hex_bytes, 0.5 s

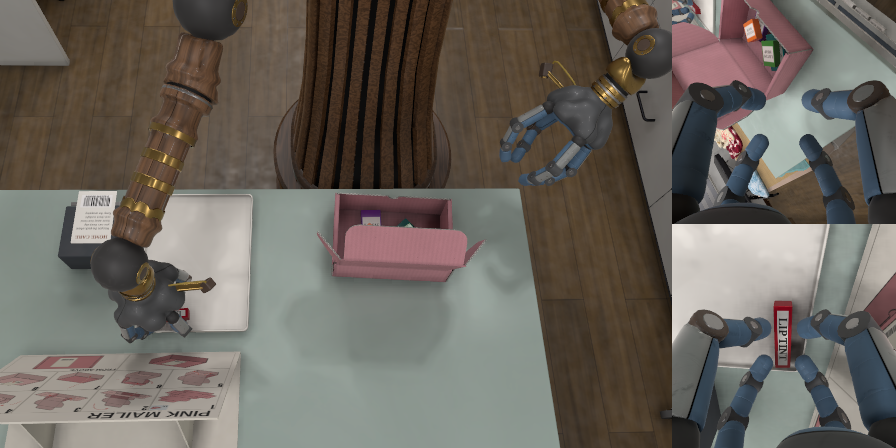R -292 1159 311, 0 100 1, -62 1 -78, 46, tips 0 -33 179, 33 0 179, 0 32 179, -32 0 179. L 391 1005 562, -60 71 -38, 5 50 87, 60, tips 0 40 179, 40 0 179, 0 -40 179, -40 0 179. Base. Camera 2040, 3 92 40, 100 -4 0

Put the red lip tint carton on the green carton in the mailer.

7FF7F78957F680081AC858008367FF7E68007F98027EA7FF82B8007FE802800800800800800B17800800800800800800800800800800800800800800800
